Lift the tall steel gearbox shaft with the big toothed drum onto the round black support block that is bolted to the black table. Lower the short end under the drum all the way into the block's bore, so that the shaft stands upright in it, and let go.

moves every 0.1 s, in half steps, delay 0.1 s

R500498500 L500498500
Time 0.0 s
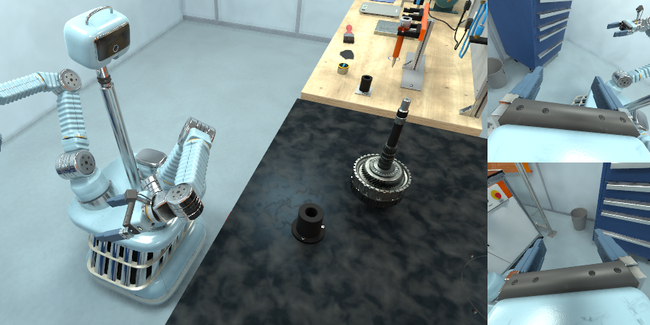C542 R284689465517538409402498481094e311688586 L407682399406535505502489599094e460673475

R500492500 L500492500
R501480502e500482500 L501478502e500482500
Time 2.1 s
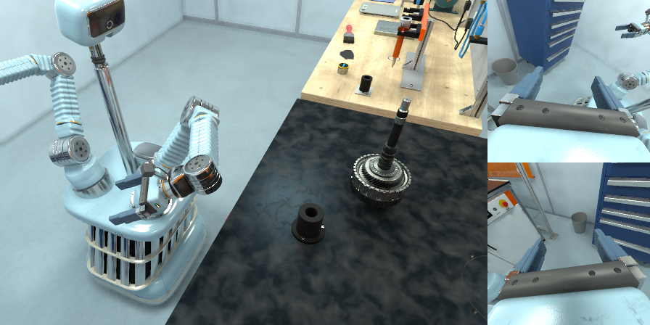C542 R284671465517538409402498481094e311670586 L424664397407535489485490598094e466658482

L599498500496462497500e525516552
L594500503496462497500
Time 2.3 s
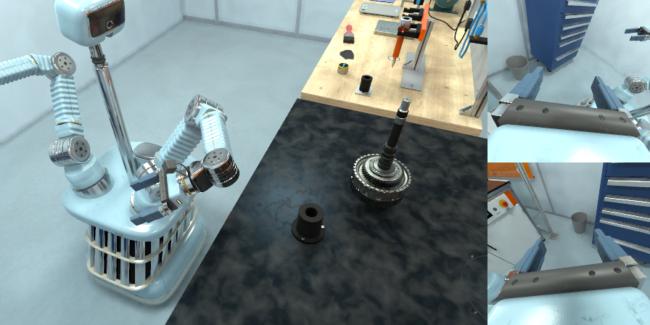C542 R284671465517538409402498481094e311670586 L435665397409535477472491596094e468659488

L589500506496464497500
L587500507497462499500
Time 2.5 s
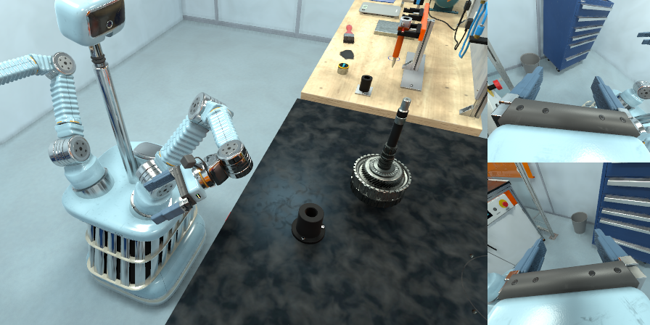C542 R284671465517538409402498481094e311670586 L445665397413535464460493591094e470661493

R498498501 L582498507497462499500
L581500512497462499500
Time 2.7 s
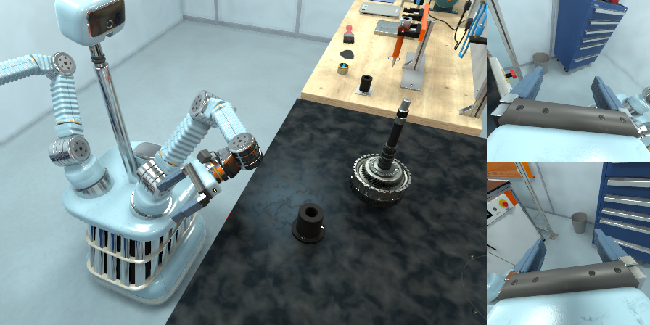C542 R284671465517538409402498481094e311670586 L454665398419535453448494585094e469661498

L579500513496462497500
L577500514496462497500
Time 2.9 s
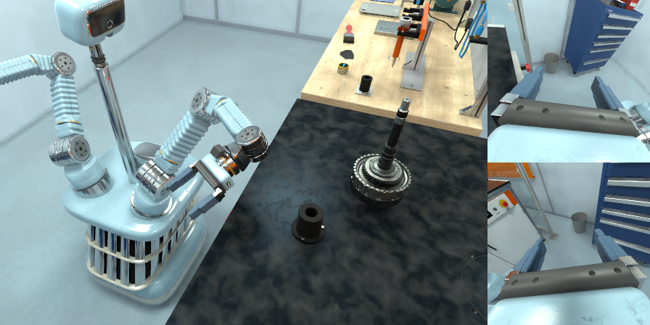C542 R284671465517538409402498481094e311670586 L462665399426534442437495577094e468662503

L575498515497464499500
L575500519497462499500
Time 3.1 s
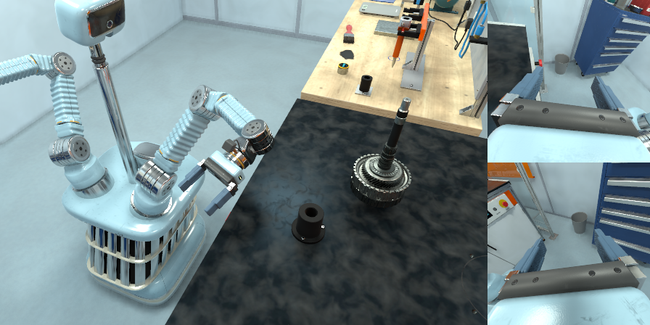C542 R284671465517538409402498481094e311670586 L470665401435534432427496568094e467662508

L574500520497462499500e484506542
L575500522496462497500
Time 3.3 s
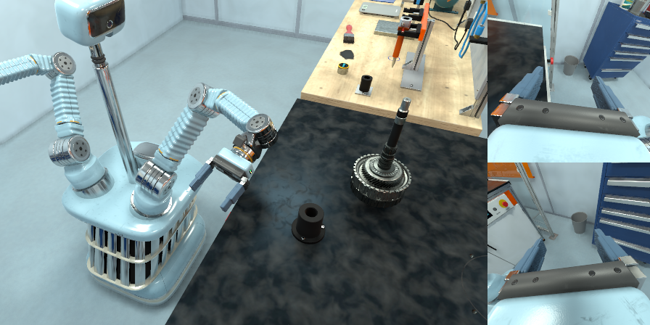C542 R284671465517538409402498481094e312670586 L478666403445533424418497558094e465663512

L575500522496464497500
L574500525497462499500
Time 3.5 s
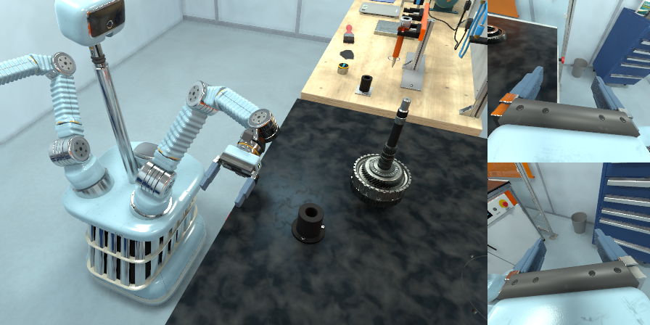C542 R284671465517538409402498481094e312670586 L486666405456533417411498547094e463663516

L573500527497462499500
L575500531497462499500
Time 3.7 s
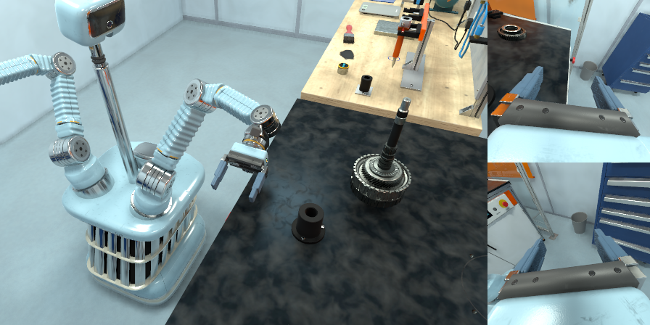C542 R284671465517538409402498481094e312670586 L494666408467532411406498534094e460663519

L573500532497462499500
L576500533497462499500
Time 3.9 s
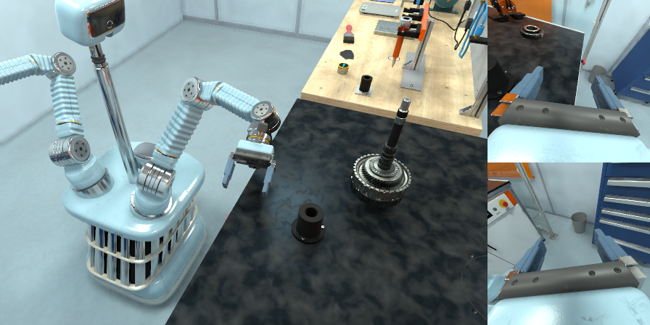C542 R284671466517538409402498481094e312670586 L501667411479531407402499522094e457662521

L576500537496462497500
L577502539496462497500
